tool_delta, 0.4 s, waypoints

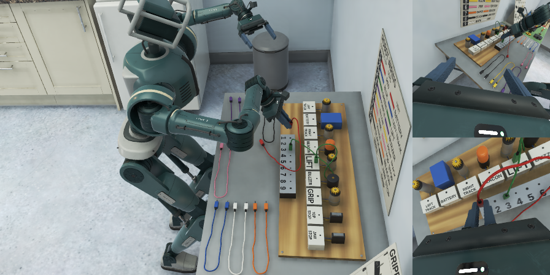R 181 1177 1328, 55 83 -12, -29 5 -96, 12. L 123 1068 1753, 43 39 -81, -88 -1 -47, 110. Base. Camera 1293, -7 67 74, 99 11 0

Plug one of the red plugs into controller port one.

R482504524507516481488 L500500500
